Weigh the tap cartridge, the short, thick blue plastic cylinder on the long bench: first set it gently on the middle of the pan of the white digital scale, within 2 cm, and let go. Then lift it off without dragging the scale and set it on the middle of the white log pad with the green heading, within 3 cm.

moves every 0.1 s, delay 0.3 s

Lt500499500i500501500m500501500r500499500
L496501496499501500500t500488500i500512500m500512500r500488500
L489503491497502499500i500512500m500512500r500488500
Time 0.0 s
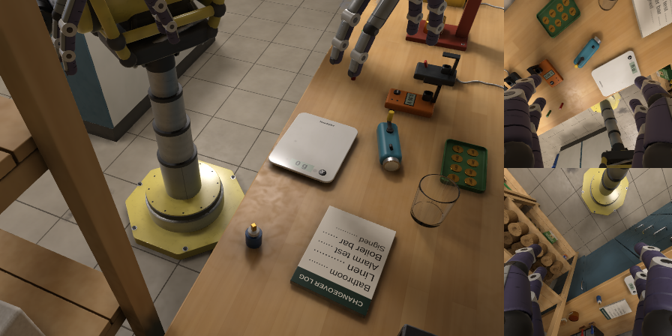C546 R422615457500600500585500553202t529383735i529616735m471616735r471384735e305532437 L569617458500600500416500446202t529617735i529383734m471383734r471617734e585558573

L479506483495502498500t500490500i500511500m500511500r500489500
L471508475494502498500t500494500i500511500m500511500r500489500
L465510470494503498500t500495500i500511500m500511500r500489500e490498484
L462511468493504498500t500494500i500511500m500511500r500489500e488497483
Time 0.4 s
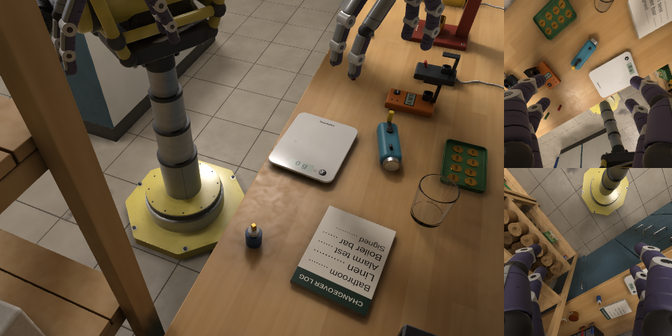C546 R422615457500600500585500553202t529383735i529616735m471616735r471384735e305532437 L566618455501600497415499448185t529605735i529395735m471395735r471605735e585558572

L460511467492504498500t500493500i500511500m500511500r500489500e489498484
L461511467491504497500t500492500i500511500m500511500r500489500e489500484
L461512466490504497500t500492500i500511500m500511500r500489500e489500484
L462513467490504498500t500492500i500511500m500511500r500489500e490501485
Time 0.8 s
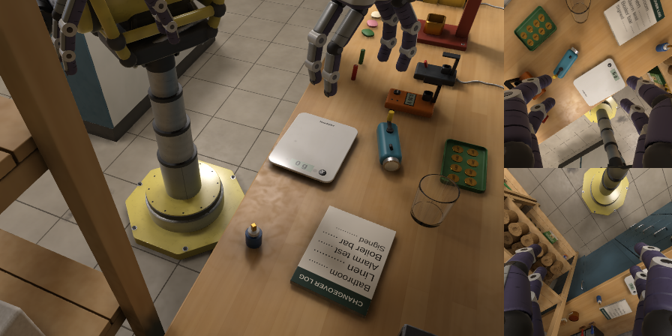C546 R422615457500600500585500553202t529383735i529616735m471616735r471384735e306532437 L551623442504599489412498452164t529598735i529408735m471408735r471592735e580557565

L462512467490505498500t500491500i500512500m500512500r500489500e489501484
L462513466490505497500t500491500i500512500m500512500r500488500e487501483
L463515466490504497500t500491500i500512500m500512500r500488500
L463516466489504497500t500491500i500512500m500512500r500488500
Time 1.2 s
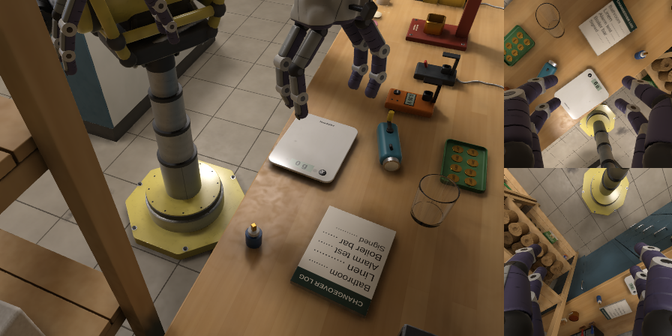C546 R422615457500600500585500553202t529383735i529616735m471616735r471384735e306532437 L532629424508596475409497458136t529585735i529424735m471424735r471576735e572557553

L466516466490505497500t500490500i500512500m500512500r500488500
L467517465490505497500t500490500i500512500m500512500r500488500
L468519464491504497500t500489500i500512500m500512500r500488500e480504479
L469521463491503496500t500489500i500505500m500505500r500495500
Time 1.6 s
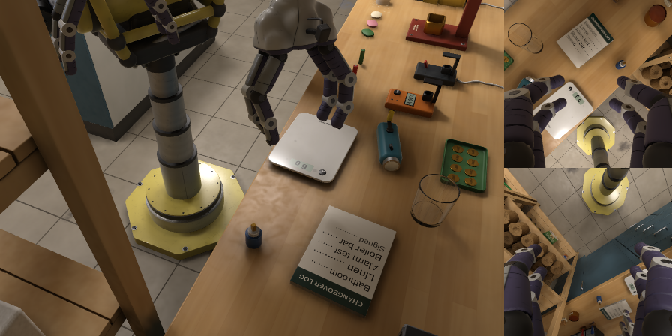C546 R422615457500600500585500553202t529383735i529616735m471616735r471384735e306532437 L518634411512592464407497463113t529575735i529437735m471437735r471563735e566557546

L472521463491503496500t500488500i500505500m500505500r500495500
L474524463492503497500t500488500i500504500m500504500r500496500
L480525465493503498500t500499500i500502500m500502500r500498500
L485524469494503498500t500493498i500514497m500514497r500486497
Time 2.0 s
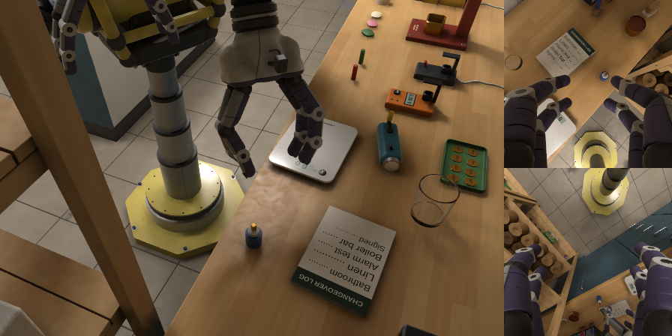C546 R422615457500600500585500553202t529383735i529616735m471616735r471384735e306532437 L502644392515587452405500469085t529559735i529448735m471448735r471552735e552561532

L491520475495502499500t500494500i500501500m500501500r500498500
L496515482t500489499i500512498m500512498r500488498
L499508489t500498500i500495501m500495501r500505501
L500504495t500501500
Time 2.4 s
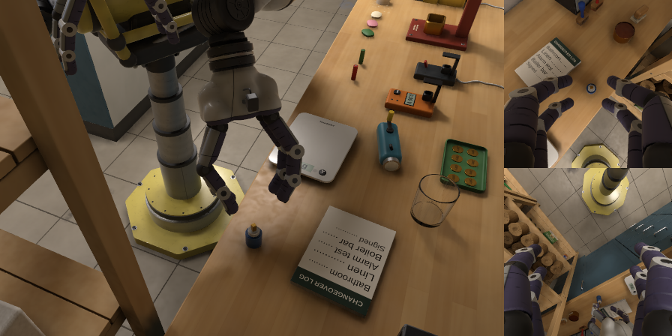C546 R422615457500600500585500553202t529383735i529616735m471616735r471384735e306532437 L495654378516583447404501472067t529550734i529458733m471458733r471542733e544568522

L501500499i500493501m500493501
hold
hold
hold
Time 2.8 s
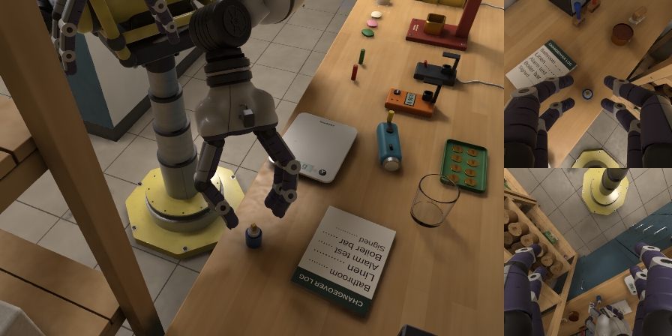C546 R422615457500600500585500553202t529383735i529616735m471616735r471384735e305532437 L495656375516582446404500472068t529547734i529454734m471454734r471546734e543570520

L502506495
L503512491
L504520488
L504524487t500497500i500503500m500503500r500497500
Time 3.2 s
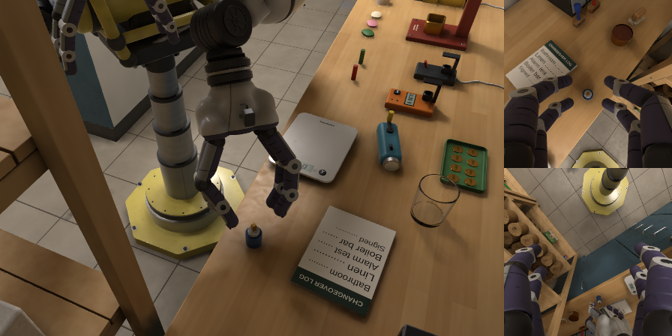C546 R422615457500600500585500553202t529383735i529616735m471616735r471384735e305532437 L495656375516582445404500472069t529548734i529453734m471453734r471547734e543570520

L503525489499500499500i500505499m500505499r500495499
L501522493t500496500i500504500m500504500r500496500e497507496
L500517497t500496500i500504500m500504500r500496500
L500512500499500500500t500498500i500503500m500503500r500497500
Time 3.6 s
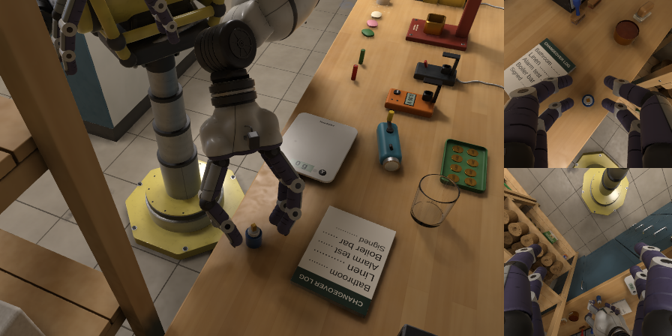C546 R422615457500600500585500553202t529383735i529616735m471616735r471384735e305532437 L497665370516582446404500472066t529546734i529454734m471454734r471546734e542576517

L500506500t500493499i500511498m500511498r500489498
L500502500t500498500i500503500m500503500r500497500
Lt500493498i500509498m500509498r500491498
Lt500496501i500502502m500502502r500498502
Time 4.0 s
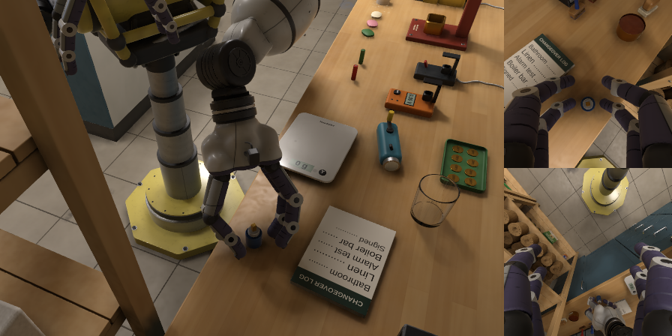C546 R422615457500600500585500553202t529383735i529616735m471616735r471384735e305532437 L497672369516582445404500472057t529542734i529459734m471459734r471541734e541579515

Lt500490501i500509501m500509501r500491501
Lt500491502
Lt500499499i500503499m500503499r500496499
Lt500495498i500509497m500509497r500490497
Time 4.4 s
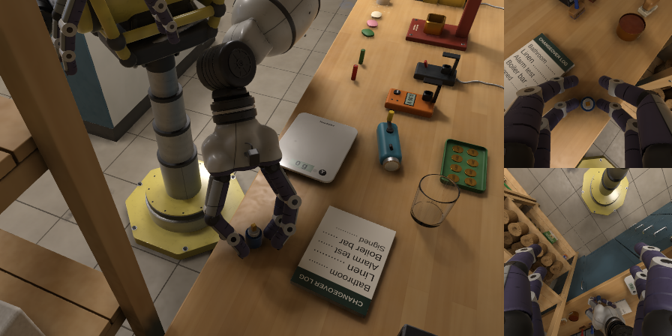C546 R422615457500600500585500553202t529383735i529616735m471616735r471384735e305532437 L497672369516582445404500472040t529533734i529468734m471468734r471532734e541580515

Lt500491496i500515495m500516494r500484494
Lt500488496i500518494m500520493r500480493
hold
Li500505498
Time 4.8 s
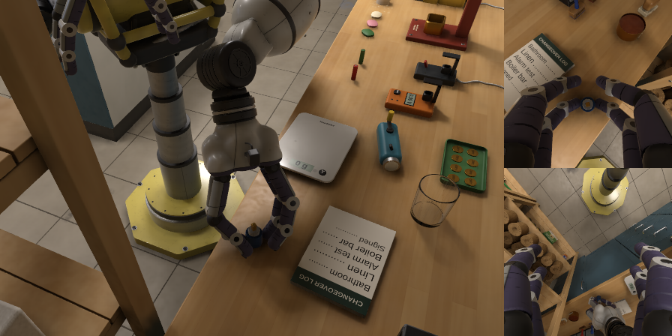C546 R422615457500600500585500553202t529383735i529616735m471616735r471384735e305532437 L497672369516582445404500472020t529525733i529479732m471472734r471527734e541580515

Li500501500m500519494r500482494
Lt500501500i500499500m500518494r500483494
Lt500501501i500498501m500517495
Lt500502501i500498501m500516495r500484495
Lt500501501
Li500499501
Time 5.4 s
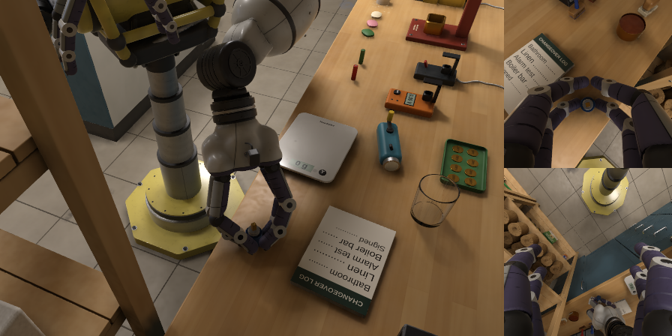C546 R422615457500600500585500553202t529383735i529616735m471616735r471384735e305532437 L497672369516582445404500472003t529518730i529490728m471472734r471527733e541580515

L500498500t500501500i500498501m500515495r500486495
L500493500t500502500i500497501m500514495r500487495
L500487500t500507504i500486506m500502501r500499501
L500480500i500487505
L500476500r500498501
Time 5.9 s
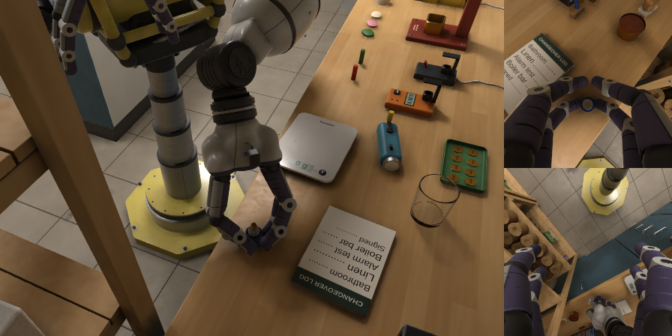C546 R422615457500600500585500553202t529383735i529616735m471616735r471384735e305532437 L497672369516582445404500472007t529520731i529487729m471472734r471527734e541579515

L501478500
L500484500m500504500r500496500
L500492500m500504499r500496499
L500497500m500505499r500495499
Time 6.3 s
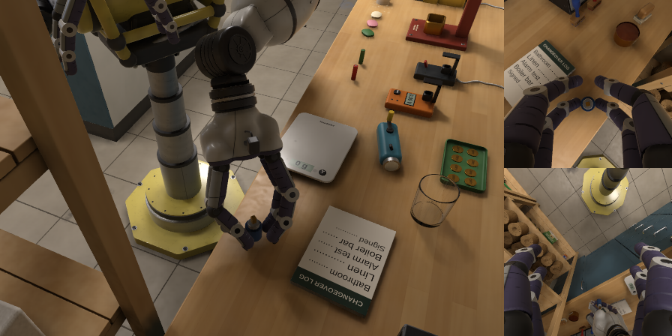C546 R422615457500600500585500553202t529383735i529616735m471616735r471384735e305532437 L497664369516582444404500472026t529526735i529475734m471471735r471529735e541576516

Lm500505498r500495498
hold
L501499501m500506498r500494498
L504495506m500506498r500494498
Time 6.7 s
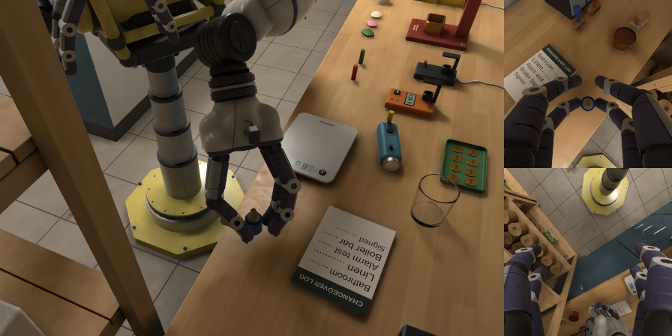C546 R422615457500600500585500553202t529383735i529616735m471616735r471384735e305532437 L497660369516582445404500472027t529526735i529474734m471472736r471528736e541575517

L508491513
L513486524m500507497r500493497
L517483532
L521483538e529479531
L524486541r500492498e531481534
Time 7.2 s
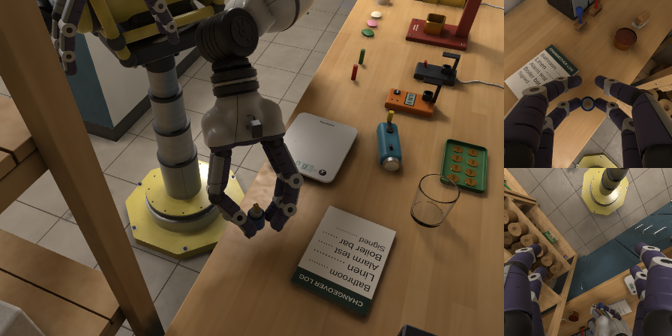C546 R422615457500600500585500553202t529383735i529616735m471616735r471384735e305532437 L499657373517581444404500472027t529526735i529474734m471472735r471528735e546571522

L525489543m500508498e532485535
L525492544e531488536
L525495545e530490537
L525497545503500501500m500509497r500491497e528493536
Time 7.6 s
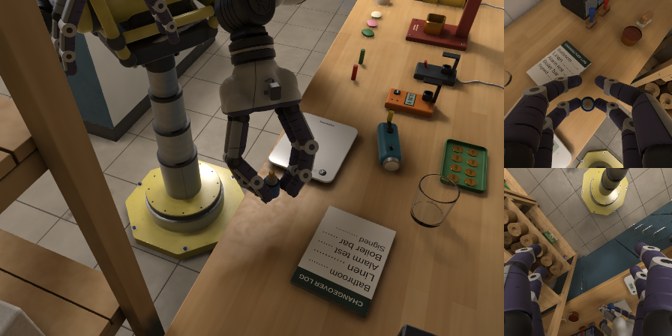C546 R422615457500600500585500553202t529383735i529616735m471616735r471384735e305532437 L507650387517580443404500472027t529526735i529474734m471472735r471528735e556564533

L526499545e528494538
L526501545e527496538
L525504544r500490497e525499537
L525507544m500510497e524501538
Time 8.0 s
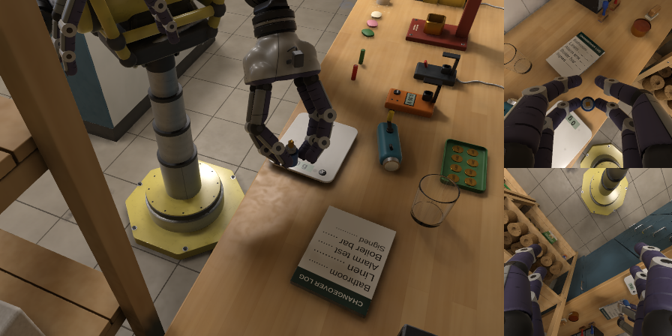C546 R422615457500600500585499553202t529383735i529616735m471616735r471384735e305532437 L519647409516581443404500473027t529526735i529474734m471472735r471528735e574558555

L525512543e522504536
L523515540
L519520533r500489497
L514524525m500511497
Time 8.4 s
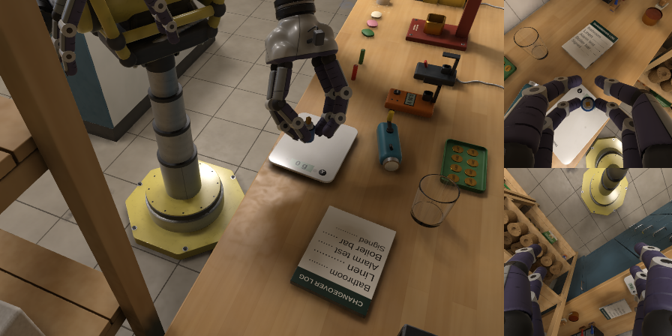C546 R422615457500600500585499553202t529383735i529616735m471616735r471384735e305532437 L530649429516581443404499473027t529526735i529474734m471472735r471528735e585559573

L509523515r500489496
L504516508m500511496
L502509504m500512496r500489496
Lr500489496
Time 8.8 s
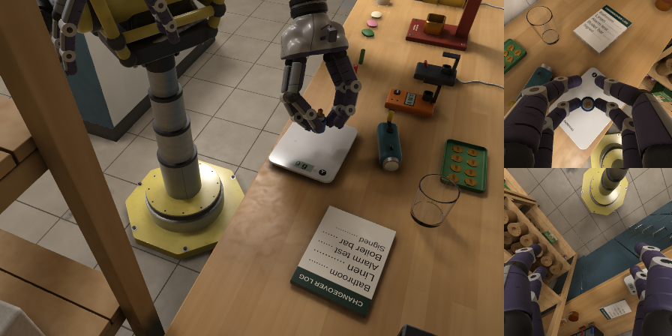C546 R422615457500600500585500553202t529383735i529616735m471616735r471384735e305532437 L538658442515581444404499473027t529526735i529474734m471472735r471528735e593564583

Lr500488496
Lm500512496
L499501500m500513496
L499505500e498498498
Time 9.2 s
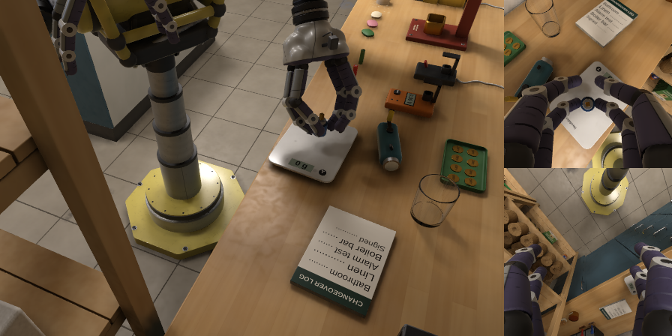C546 R422615457500600500585500553202t529383735i529616735m471616735r471384735e305532437 L539661443516582444404500472027t529526735i529474734m471472735r471527735e593565582

L499510501
L499512501r500487496
L499510501
L500508500501500500500m500514495
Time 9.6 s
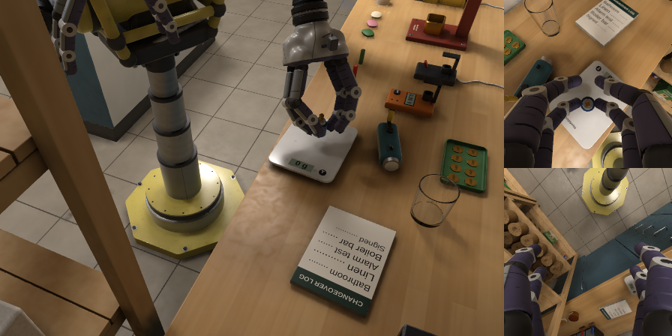C546 R422615457500600500585500553202t529383735i529616735m471616735r471384735e305532437 L538662443516582445404500472027t529526735i529474734m471472735r471527735e593564582

L500505500
L500503500
Lt500506500i500494500m500508496r500493496
Lt500518500i500482500m500494497r500506497
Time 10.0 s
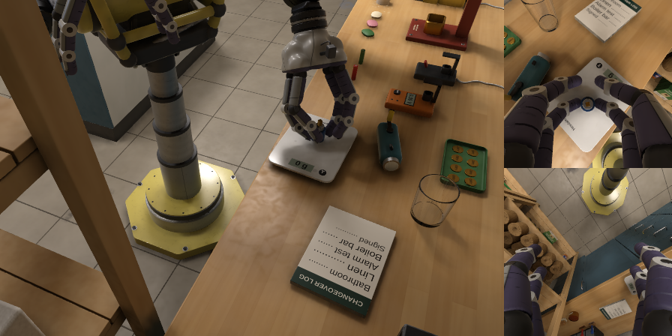C546 R422615457500600500585500553202t529383735i529616735m471616735r471384735e305532437 L538667444516582445404500472027t529526735i529474734m471472735r471527735e593566581

Lt500520499i500479500m500487497r500514497
Lt500514500m500483499r500517499
Lm500485502r500515502
hold
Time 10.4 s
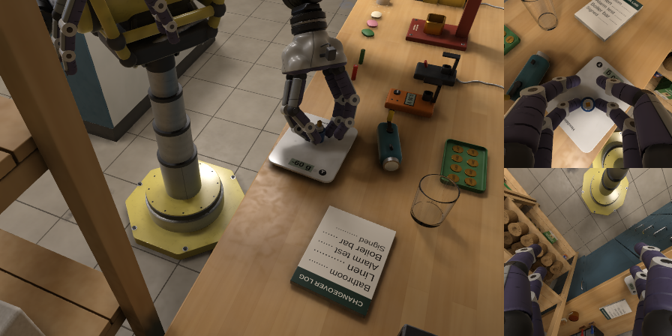C546 R422615457500600500585500553202t529383735i529616735m471616735r471384735e305532437 L538668444516582446404500472050t529539735i529463734m471470732r471530732e593566580

Lm500496502r500504502
Lm500498501
hold
hold
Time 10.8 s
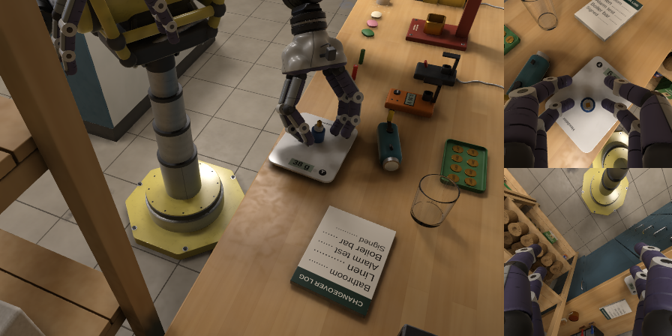C546 R422615457500600500585500553202t529383735i529616735m471616735r471384735e305532437 L538668444516582446404500472070t529548735i529452734m471454734r471547734e593566580

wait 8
Lt500487500i500511500m500511500r500488500
Li500512500m500512500
Lt500487499i500512500m500512500r500488500
Lt500489500i500512500m500512500r500488500
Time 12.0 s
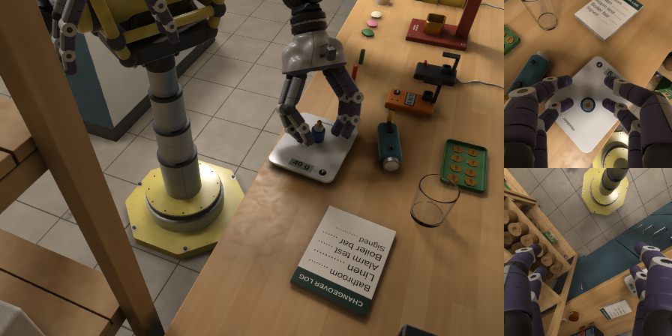C546 R422615457500600500585500553202t529383735i529616735m471616735r471384735e305532437 L538668444516582446404500472070t529547735i529452734m471453734r471548734e593566580

Lt500495500i500510500m500510500r500489500
Lt500495500i500505500m500505500r500495500
Lt500499500i500501500m500501500
Lt500495498i500504498m500505498r500495498
